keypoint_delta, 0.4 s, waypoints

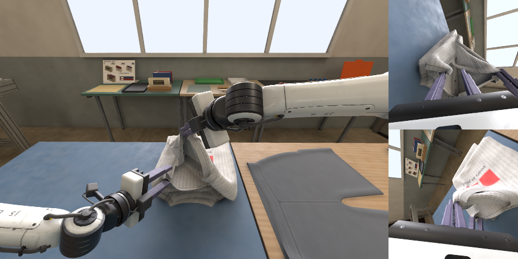R -29 259 414, -45 62 64, 35 79 -51, 4. L -94 398 350, 42 38 82, 17 -92 34, 49. Base. Head 0 31. Camera 515, 0 52 85, 100 0 0

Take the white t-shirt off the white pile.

R500500500498496502502503498 L496497504498505497501494501
